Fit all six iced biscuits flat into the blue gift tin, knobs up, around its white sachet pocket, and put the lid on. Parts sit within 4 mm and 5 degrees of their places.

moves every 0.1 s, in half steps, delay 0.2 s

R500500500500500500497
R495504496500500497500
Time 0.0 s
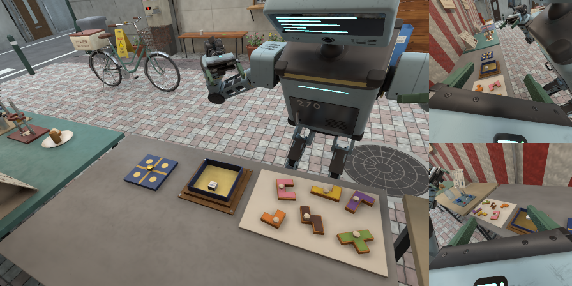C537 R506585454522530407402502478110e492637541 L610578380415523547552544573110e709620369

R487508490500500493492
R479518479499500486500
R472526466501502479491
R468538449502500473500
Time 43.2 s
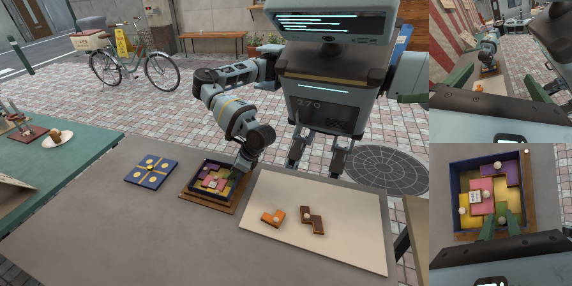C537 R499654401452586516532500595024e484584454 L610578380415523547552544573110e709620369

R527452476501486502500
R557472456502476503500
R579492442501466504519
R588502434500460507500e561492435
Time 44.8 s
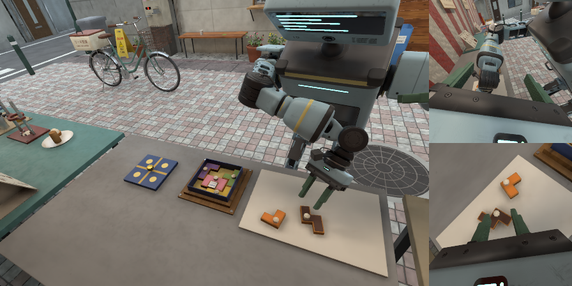C537 R557649356449579468446499584043e528586421 L610578380415523547552544573110e709620369

hold
hold
hold
hold
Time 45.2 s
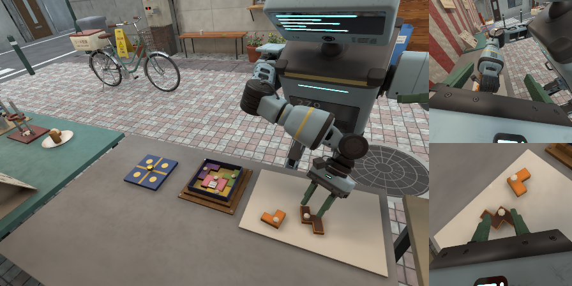C537 R556652354449579466445500583043e528588421 L610578380415523547552544573110e709620369

R492510496
R487520493
R487524493
R491522495500500500488
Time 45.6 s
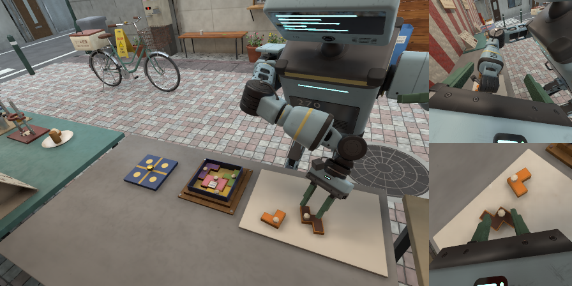C537 R555654354449579466445500583043e527589421 L610578380415523547552544573110e709620369

R493514498
R496506498
hold
R500502500
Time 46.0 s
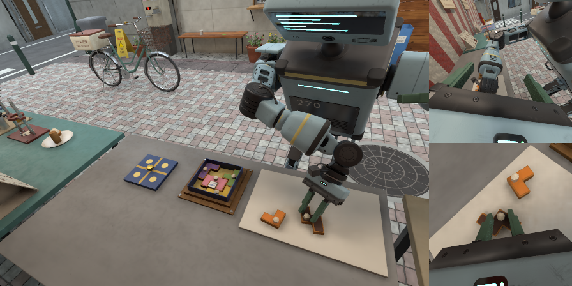C537 R553657353449579466445500583031e527591421 L610578380415523547552544573110e709620369

R500502500500500500482
R500500500
hold
hold
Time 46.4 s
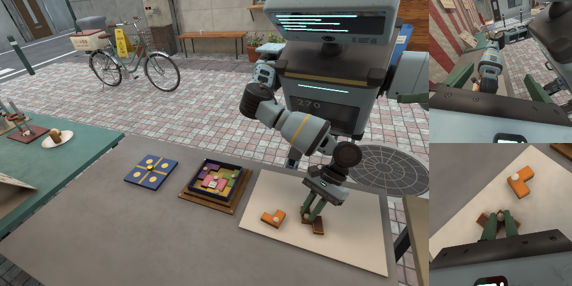C537 R553657353449579466445500583016e527592421 L610578380415523547552544573110e709620369

R500500500500500500496
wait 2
R500482500
R500462500
R495444504500498500500
R487438510500494500500
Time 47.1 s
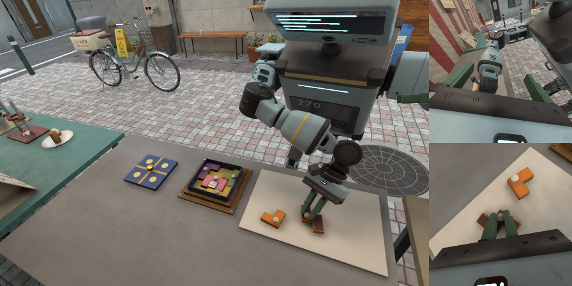C537 R553652353449579466444500583016e526589422 L610578380415523547552544573110e709620369

R461452528500478500500
R433474547500462500500
R415490560500454500500e371470582
R414498566500450500500e373478598
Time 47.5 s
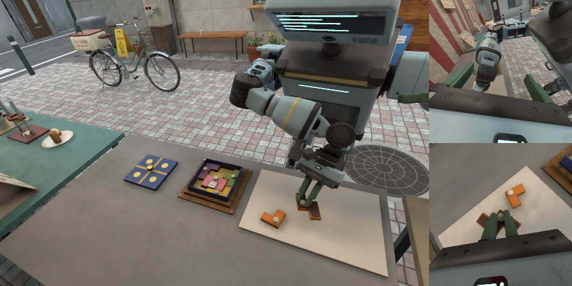C537 R545643358455579458432500573016e512582429 L610578380415522547552544573110e709620369

R416500565500450500500e383490610
R415502566500450500500e393492626
R416502568503448500500
R417496566500450500500
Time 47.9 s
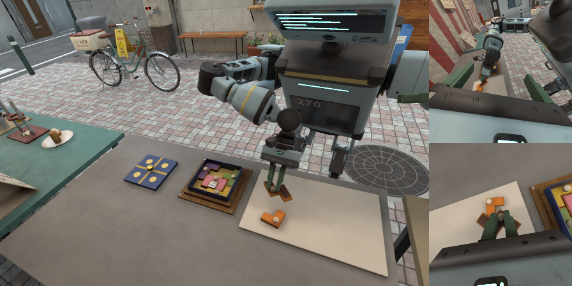C537 R524643375477579443407500538016e486578453 L610578380415522547552544574110e709620370

R417500566500452500500e440504645
R419500562500452500500e459502637
R430500557500456500500e478496616
R438500550500462500500e489494597
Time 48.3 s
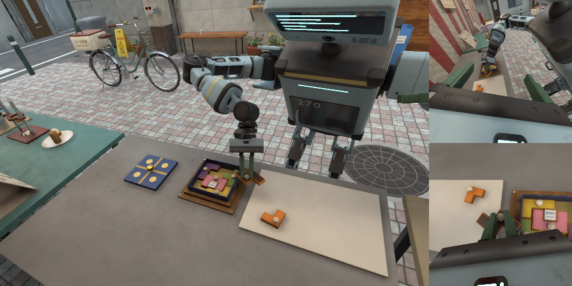C537 R508643388496579439400500506016e472579485 L610578380415522547552544574110e709620370

R441500548500464500500
R441502545501466502500
R443504544500466503500e498532562
R457510536498472501500e498538550
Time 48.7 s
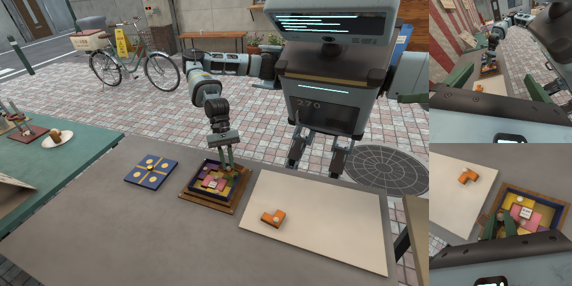C537 R495643399513579440402500479016e470580504 L610578380415522547552544573110e709620369

R474518522500484500500e498532527
R487518510501492502500e498522507
R495512504e500510503
R498506501
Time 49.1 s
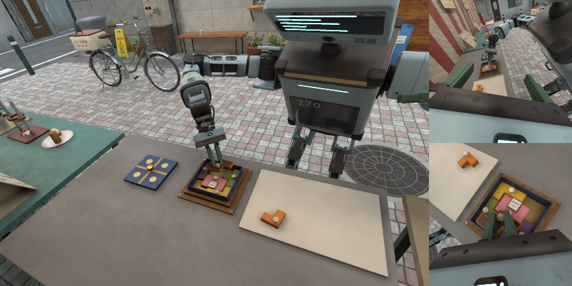C537 R488646404521579443406500465016e470587511 L610578380415523547552544573110e709620369

hold
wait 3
R501500502
R502504503500498500500
R502508503
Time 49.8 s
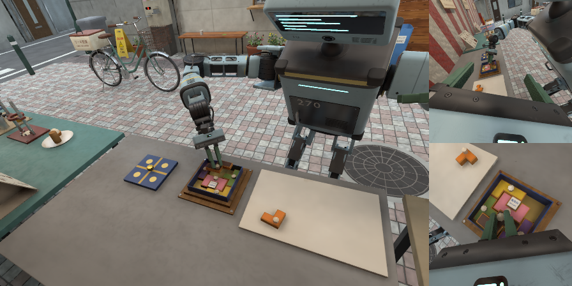C537 R488647405521579443406500465016e470587511 L610578380415523547552544573110e709620369

R502510503500498500500
R501510504
R501510504
R501510502
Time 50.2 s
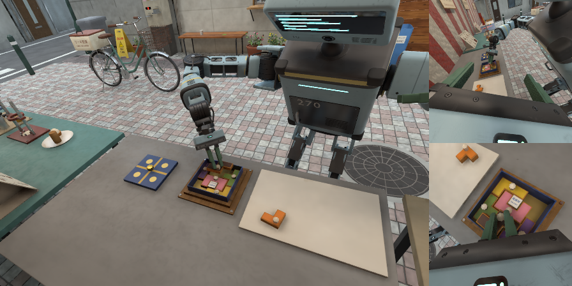C537 R489649405522579443407500464016e470588512 L610578380415523547552544573110e709620369

R501510502
R501510502
R501510502
R501510502
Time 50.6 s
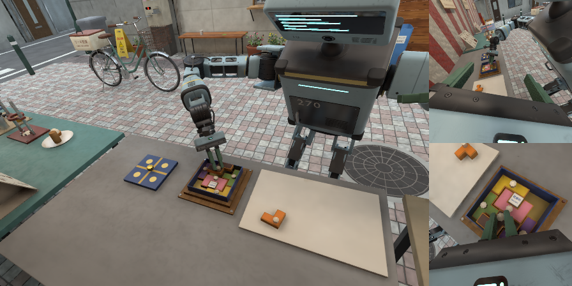C537 R489651406522579443407500464016e470589512 L610578380415523547552544573110e709620369

R501510502
R500510500
R500510500
R500510500
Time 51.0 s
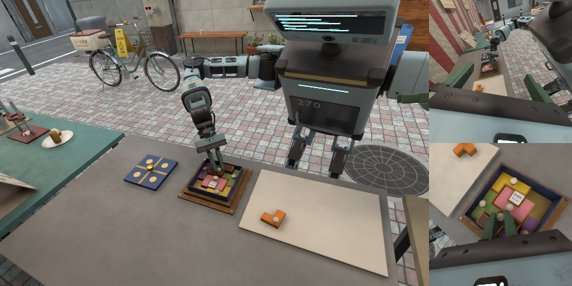C537 R489654406522579443407500464016e470590511 L610578380415523547552544573110e709620369

R500510500
R500510500
R500510500
R500510500
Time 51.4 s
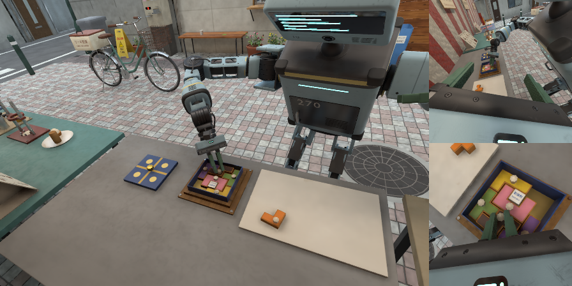C537 R489656406522579443407500464016e470591511 L610578380415523547552544573110e709620369

R500510500
R500510500
R500500500
hold
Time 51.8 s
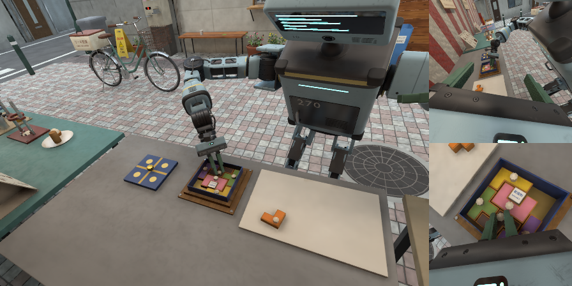C537 R489657406522579443407499464016e470591511 L610578381415523547552544573110e709620369

hold
hold
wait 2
R500500500500500500510
R500500500500500500508
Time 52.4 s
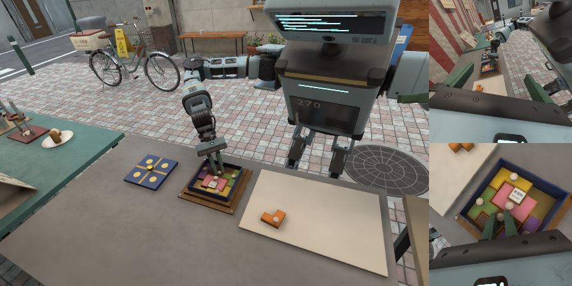C537 R489657406522579443407500464017e470591511 L610578380415523547552544573110e709620369

hold
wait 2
R500494500
R500484500
R501470502
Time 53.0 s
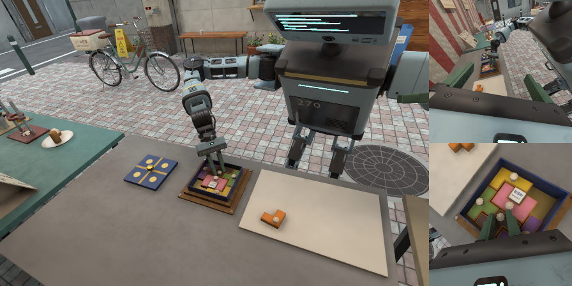C537 R489656406522579443407500464024e470591511 L610578380415523547552544573110e709620369

R502458499
R510448487506502501500
R522448473511504504500
R544470446519506508500e500456412
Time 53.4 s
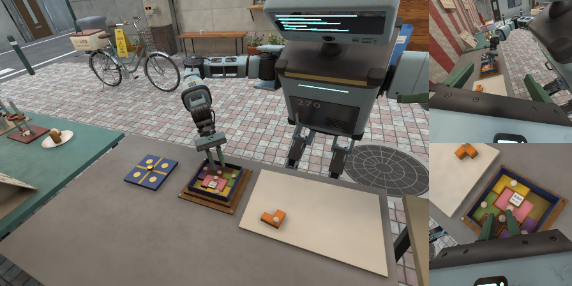C537 R490648405521580444407500464024e470588511 L610578381415523547552544573110e709620369

R563494424527510509519e509450364
R572506414533512510500e525452342
R572506414533512510500e543458340
R572506417533512510500e560470345
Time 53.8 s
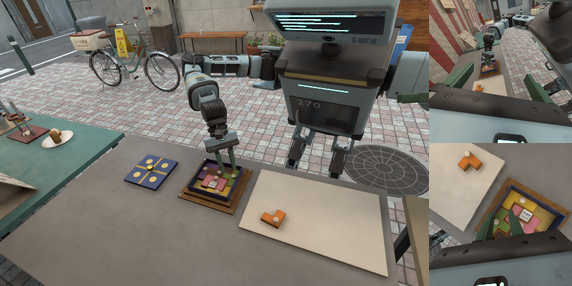C537 R504645388512592462404500472043e472579484 L610578380415523547552544573110e709620369

R575506414532512508500e580478345
R574506415532512508500
R572506414532512508500
R566514421528510506500
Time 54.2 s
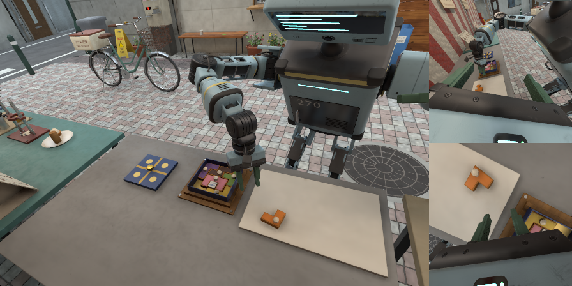C537 R520646369503599485402500481043e489574451 L610578380415523547552544573110e709620369

R556526432522508503500
R537532449514504502500
R517532469
R502520486
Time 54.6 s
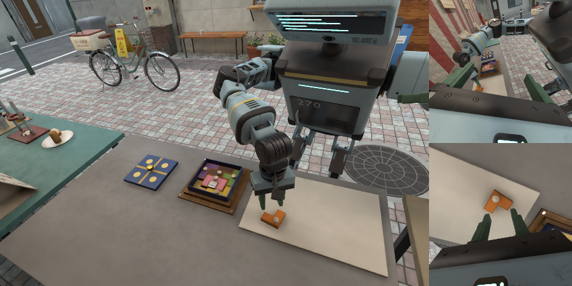C537 R531651356501600501401501486043e510581430 L610578380415523547552544573110e709620369

hold
R499502498
hold
hold
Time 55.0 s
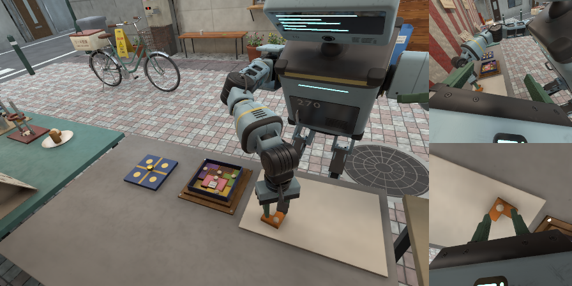C537 R531653355500600500401500486043e512584428 L610578380415523547552544573110e709620369

hold
R498510501
R497522500
R498524497
R499520496500502500488
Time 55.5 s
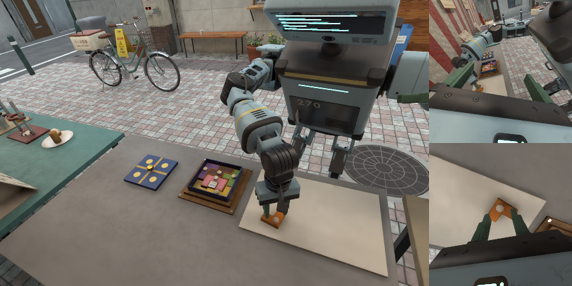C537 R530656355500600500401500486043e512585428 L610578380415523547552544573110e709620369

R500512497
R500506497
hold
R500502500
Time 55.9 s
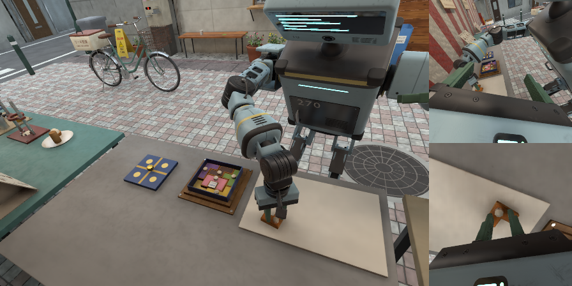C537 R530658354500600500401500486031e513587428 L610578380415523547552544573110e709620369

R501502502500500500482
hold
R500500500
hold
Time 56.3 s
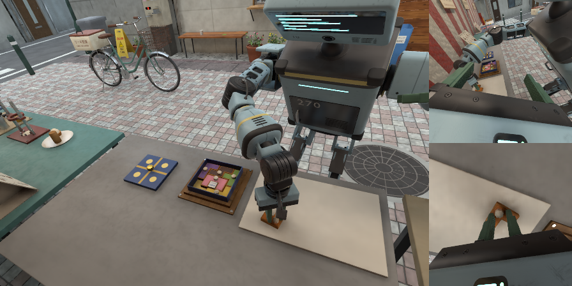C537 R530659354500600500401500486017e513587428 L610578380415523547552544573110e709620369

hold
R500500500500498500496
hold
hold
R500484500
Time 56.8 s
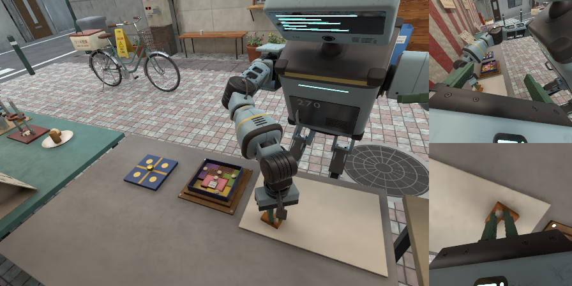C537 R530659354500600500401500486016e513587428 L610578380415523547552544573110e709620369

R500464500500502500500
R497446502500504500500
R487440510500508500500
R458452527500526500500
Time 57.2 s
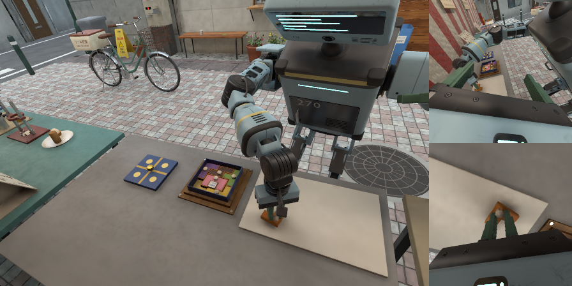C537 R530654354500600500401500487016e512583428 L610578380415523547552544573110e709620369

R429472545502544499500
R411488558502554499500e431472558
R406498562502558499500e435474560
R406498562500560500500
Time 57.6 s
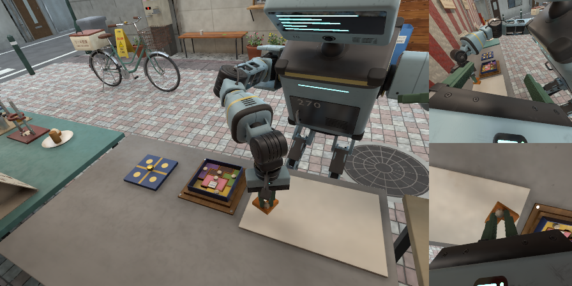C537 R519645361500600500401500510016e501576438 L610578380415522547552544573110e709620369

R410498560501558502500
R408500561503560500500
R406500562502560499500
R406500562500558500500
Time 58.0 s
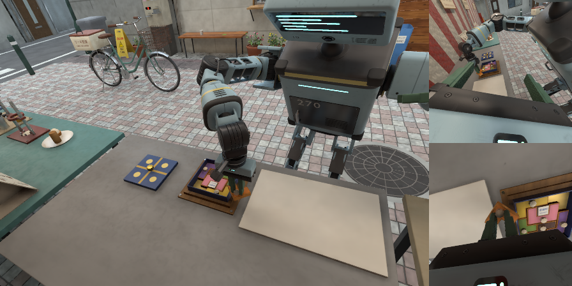C537 R499645375500600500415500553016e488573452 L610578380415522547552544573110e709620369

R407502559500558500500
R416504555500554500500
R428508548500546500500e479498541
R455514530500528500500
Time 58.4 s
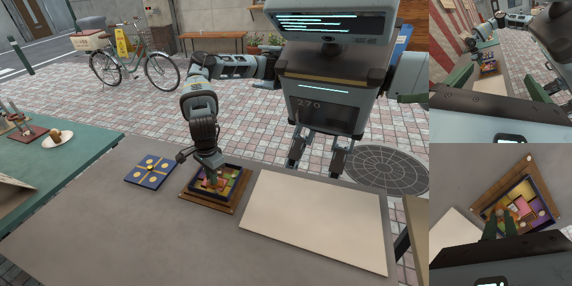C537 R476645390500600500451500587016e480573465 L610578380415522547552544573110e709620369

R477518513500514500500
R491516505501506502500
R496508501
R498502501
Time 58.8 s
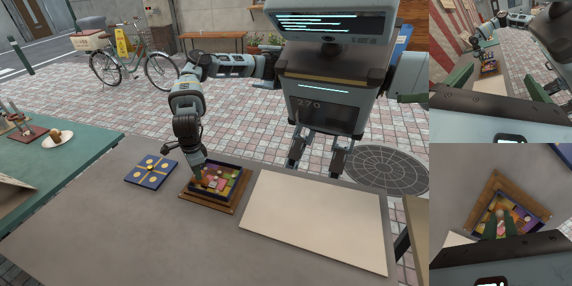C537 R470648394500600500464500593016e478574469 L610578380415522547552544573110e709620369

hold
hold
hold
hold
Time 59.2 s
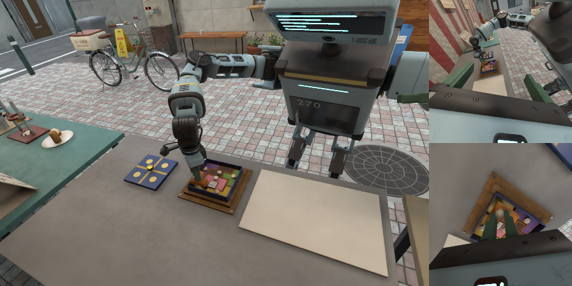C537 R469649395500600500464500593016e478574469 L610578380415523547552544573110e709620369

R500502500
R496506498
R493508498
R494510499
R496510498
R496510498
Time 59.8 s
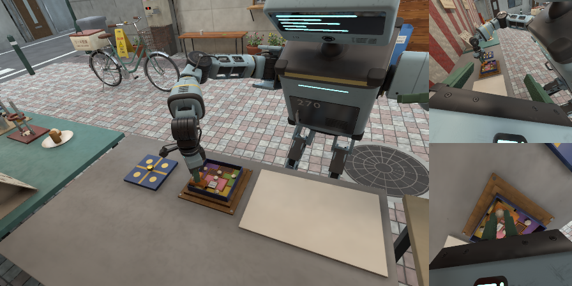C537 R468650394500600500464500593016e478575468 L610578380415523547552544573110e709620369

R496510498
R496510498
R497510500
R500510500
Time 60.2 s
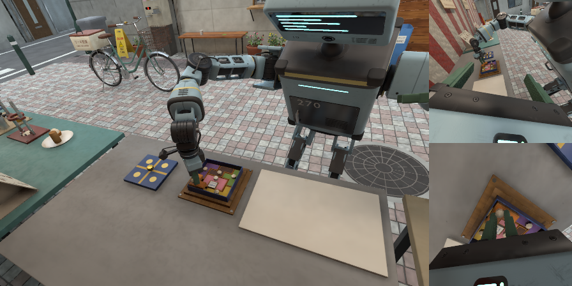C537 R467653394500600500464500593016e478576468 L610578380415523547552544573110e709620369

R500510500
R500512500
R500512500
R500510500
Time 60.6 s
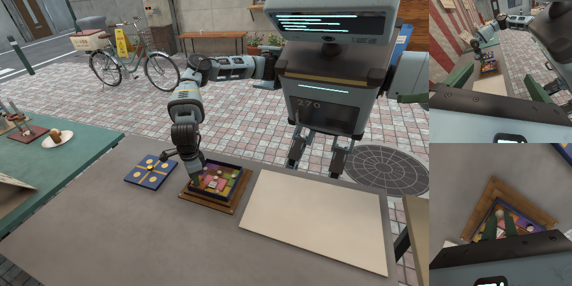C537 R467655394500600500464500593016e478577467 L610578380415523547552544573110e709620369

R500510500
R500512500
R500512500
R500510500
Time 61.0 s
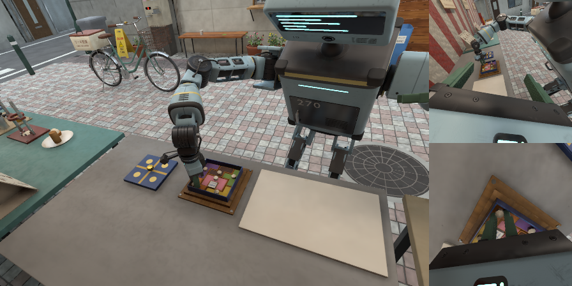C537 R467658394500600500464500593016e478579467 L610578380415523547552544573110e709620369

R500510500
R500500500
hold
hold
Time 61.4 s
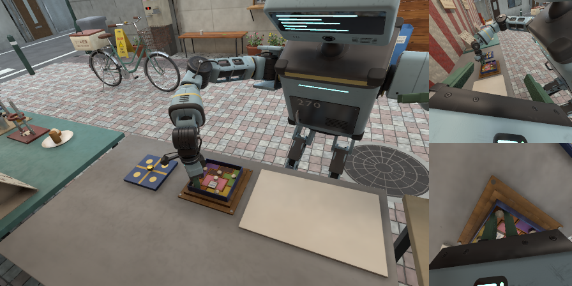C537 R467658394499600500464500593016e478579467 L610578380415523547552544573110e709620369

hold
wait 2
R500500500500500500510
hold
R500498500
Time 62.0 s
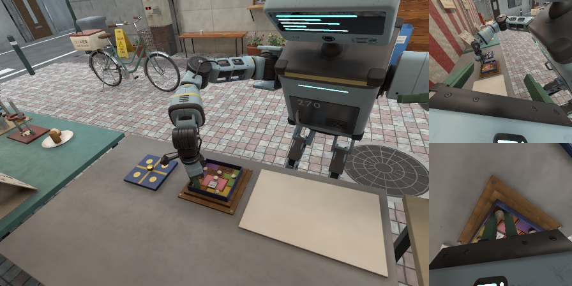C537 R467658394500600500464500593023e478579467 L610578380415523547552544573110e709620369

R503490500502500499494
R504478502
R504462502
R499454506498498501500
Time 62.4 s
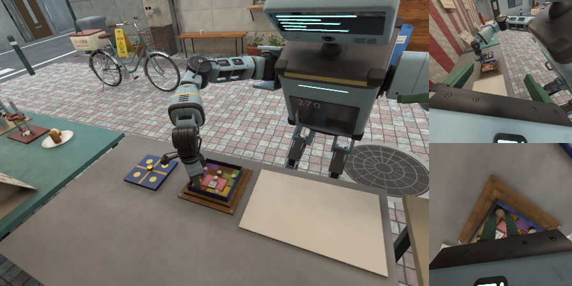C537 R468655394500600500464500593017e478578467 L610578380415523547552544573110e709620369

R487448513496496508500
R465456527494490515500
R436476544490484523500e479492567
R416494558485480529538e472508588
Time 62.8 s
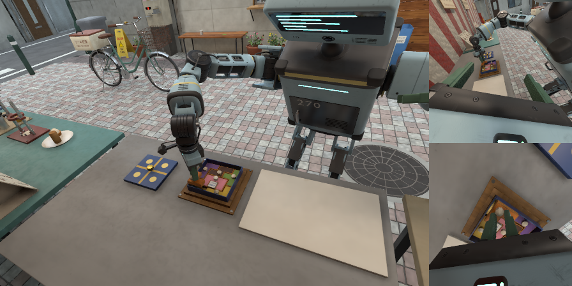C537 R463645398492600496459500591017e477573473 L610578380415522547552544573110e709620369

R408502561481478535500e472520605
R408502561478478534500e476534607
R410500560477478533500
R411498558477478533500
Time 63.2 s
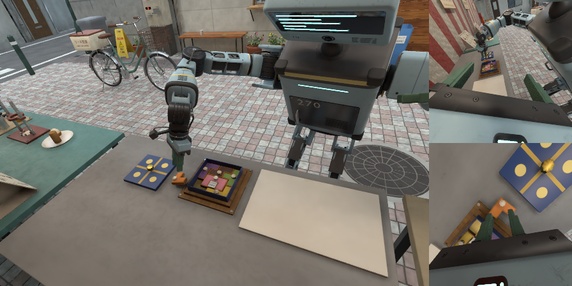C537 R445645410472594482446500584047e471577495 L610578380415522547552544573110e709620369

R410498557476478531500
R415506553476480528500
R425518540480484523500
R443526524485488517500
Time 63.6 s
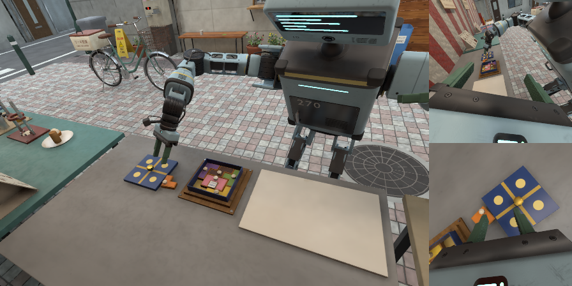C537 R426646423457581460433500574055e471585517 L610578380415522547552544573110e709620369

R465530507492494509500
R485526497
hold
R499502498
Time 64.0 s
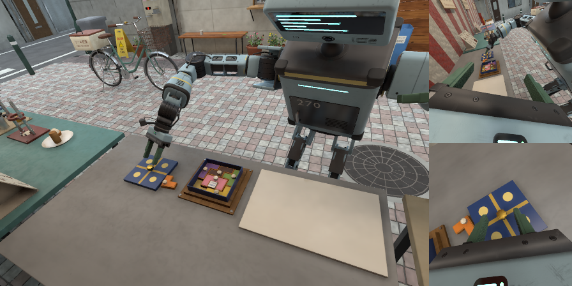C537 R417652425453574452429500570055e471589520 L610578380415523547552544573110e709620369

hold
R500500500
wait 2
R510502490507504492479
R520502480515508483500
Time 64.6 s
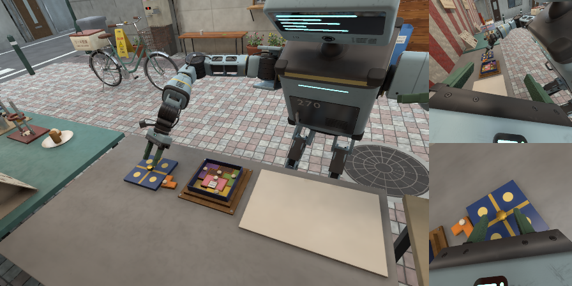C537 R418652425453575453429500571055e471589520 L610578380415523547552544573110e709620369

R533502467523514474500
R544504459530518467500
R550504454532518463500
R552504452531520461500
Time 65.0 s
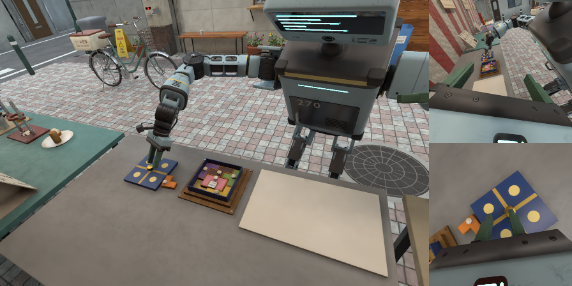C537 R425653418467590473437500578034e470585506 L610578380415523547552544573110e709620369

R551502455529520460500
R550500457528518461500
R540500464521514469500
R529500472513510477500
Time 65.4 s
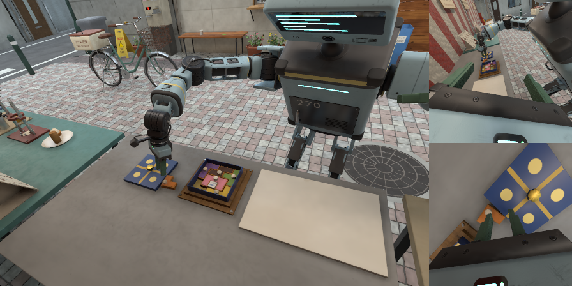C537 R435653409490599494448500586034e472584481 L610578380415523547552544573110e709620369

R516500488
hold
R498500501500500500500
hold
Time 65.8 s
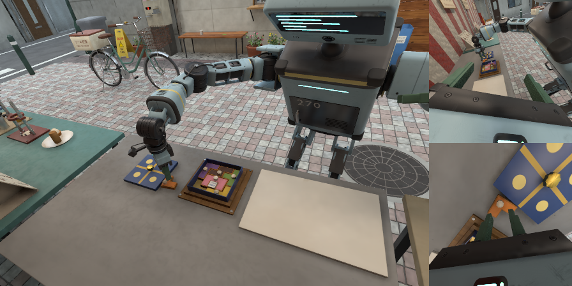C537 R439653405500600500452500588034e474585473 L610578380415523547552544573110e709620369

hold
hold
hold
R497516500500500500492
R494534499
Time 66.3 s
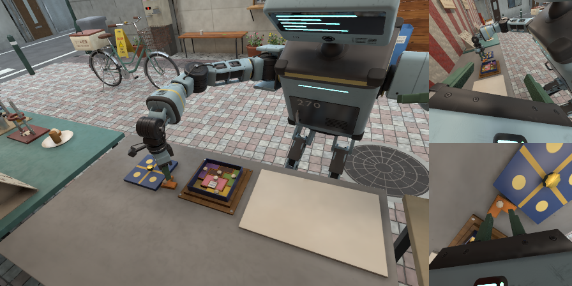C537 R439653405500600500452500588034e474586473 L610578380415523547552544573110e709620369

R493538498
R492530496500500500496
R495520496
R497510500
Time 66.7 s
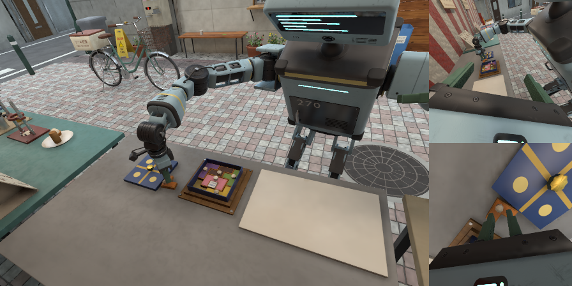C537 R438660405500600500452500588022e475590471 L610578380415523547552544573110e709620369

hold
hold
R500500500500502500491
hold
